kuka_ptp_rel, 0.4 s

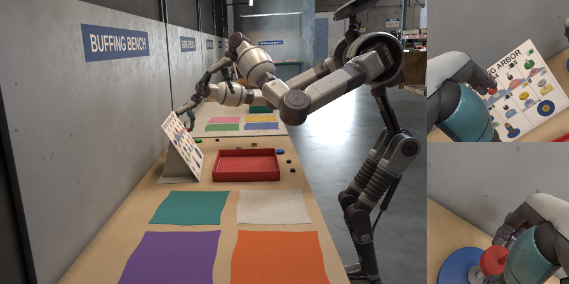R joints 80 13 -35 56 23 -69 21, 1007 -152 131, 0 -2 -100, 100 0 0, 45, tips 21 24 153, 30 89 155, 6 90 154. L joints 85 32 -39 106 42 -104 42, 776 151 376, 0 0 -100, -100 0 0, 119, tips 22 14 152, 30 -130 154, 6 -130 154. Torso joints 488. Base. Camera 614 2005 586, 10 -96 -24, -99 -9 -5

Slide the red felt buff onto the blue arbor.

R: PTP_REL {A1 -0.47, A2 -0.14, A3 -0.02, A4 -0.62, A5 -0.21, A6 0.96, A7 -0.07}
R: GRIP(30.4)
